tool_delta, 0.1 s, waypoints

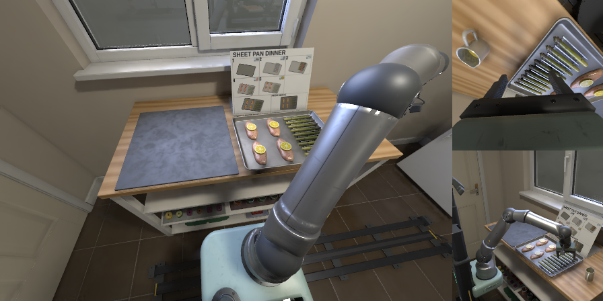R 507 389 492, -16 96 24, -67 7 -74, 88. Base. Head -8 51. Camera 518, 0 77 63, 100 0 0

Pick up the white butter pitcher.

R524436498505478512500 B500501500 E504500
